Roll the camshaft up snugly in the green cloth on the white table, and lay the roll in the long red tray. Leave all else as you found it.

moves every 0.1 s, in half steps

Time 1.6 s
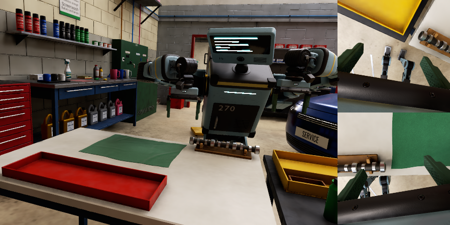C511 R518554489500600500400500508110e472511550 L626540481501600500400501508110e696497514

hold
B501498498
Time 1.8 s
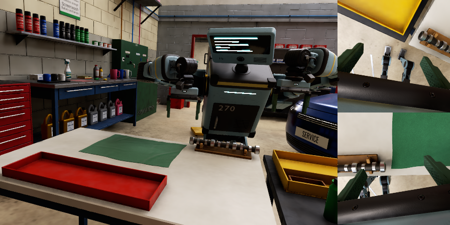C511 R518554489500600500400500509110e472511550 L626540481501600500400501508110e696497514

B504494494
B509489489
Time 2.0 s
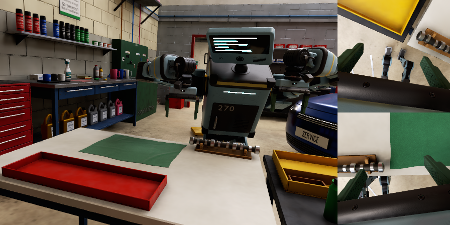C511 R515553489500600500400500510110e471511550 L623540480501600500400501509110e694497513

B513483483
B517478478
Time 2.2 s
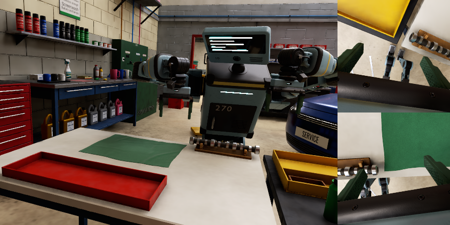C511 R508554489500600500401500512110e466511551 L615540476501600500401501512110e688497508

B520474473
B523470469
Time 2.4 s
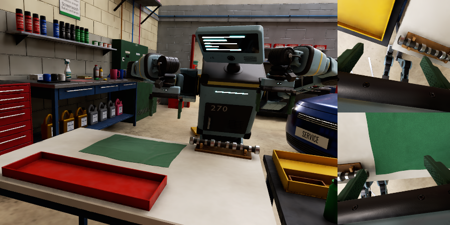C511 R496554489500600500401500517110e458511553 L603540472501600500401501516110e678497501

B525467466
B526464464
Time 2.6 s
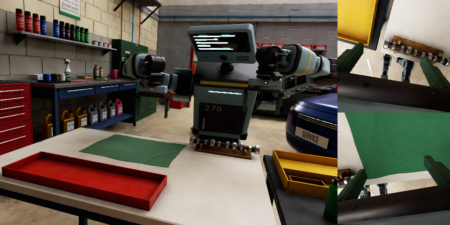C511 R482554490500600500402500522110e447511555 L588540467501600500402501521110e665497493

B527463463
B527463463
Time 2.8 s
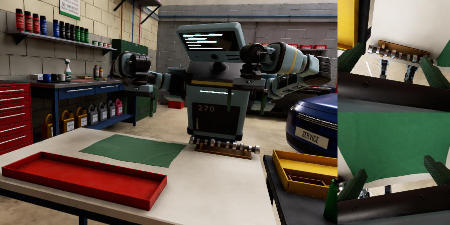C511 R466554492500600500404500527110e436511559 L571540463501600500404501526110e649497484

B527463463
B526464464
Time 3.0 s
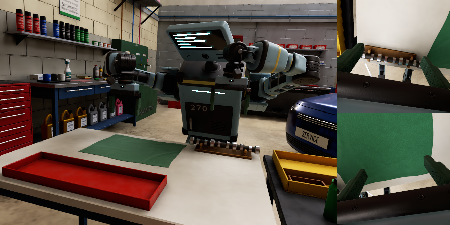C511 R451554494500600500405500533110e425511563 L554541460501600500405501532110e633497476

B524467467
B522471470
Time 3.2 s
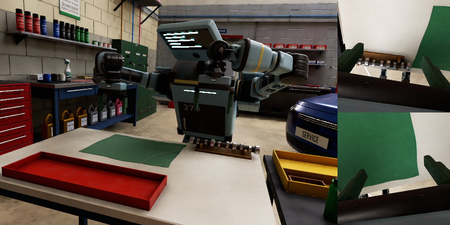C511 R438554497500600500407500537110e415511568 L539541458501600500407501537110e619497470

B519475475
B515480479
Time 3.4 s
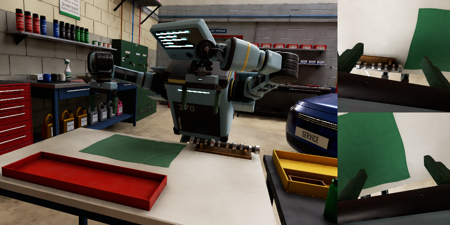C511 R429554500500600500409500541110e407511572 L528541457501600500408501540110e607497466

B512484484
B508490489
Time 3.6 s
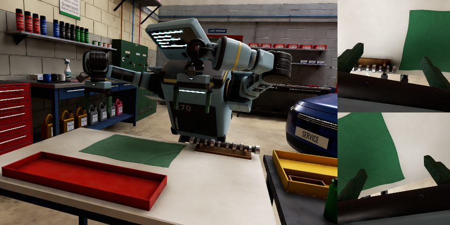C511 R423554502500600500410500543110e402511574 L521540457501600500409501542110e599497463

B504495495
hold
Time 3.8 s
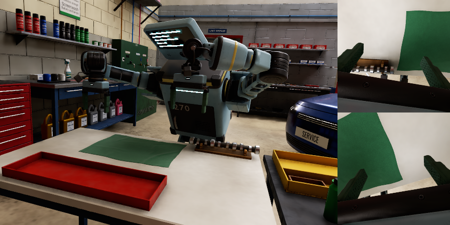C511 R422554502500600500410500543110e401511575 L520541456501600500409501542110e597497463

hold
hold
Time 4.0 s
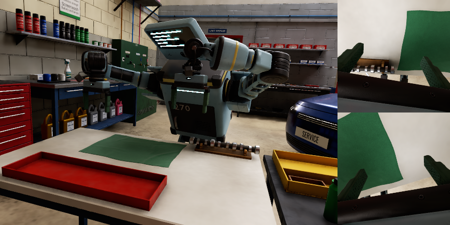C511 R422554502500600500410500543110e401511575 L521540457501600499409501542110e597497463

hold
R530502500503512499460 L523502504503510499460
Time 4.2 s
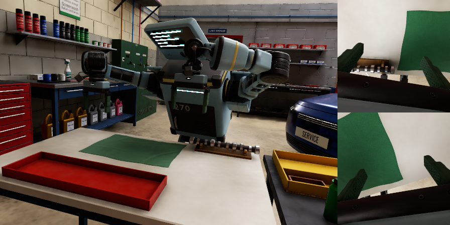C511 R422554502500600500410500544109e401511575 L521540457501600500410501543109e597497463

R564504503505524498460 L550504509508520498460
R597504505509534496466 L577506513517530493466
